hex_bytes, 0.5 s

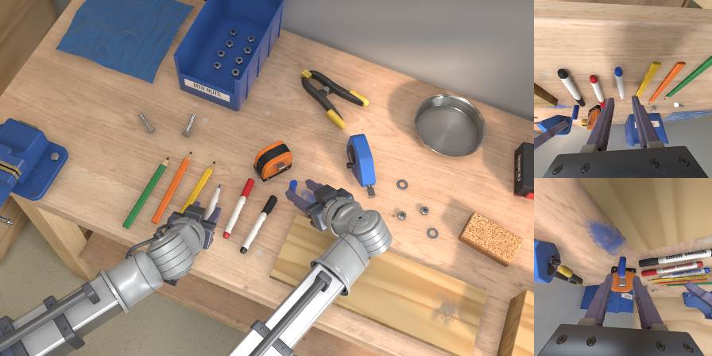R 125 1099 507, -39 68 63, -85 0 -53, 36. L -61 1114 467, 18 74 64, -96 0 27, 31. Camera 1162, 5 90 44, 100 -5 0

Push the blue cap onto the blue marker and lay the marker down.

7F27D981779E8057CD8DA7F47DC80A7FB8088009B6
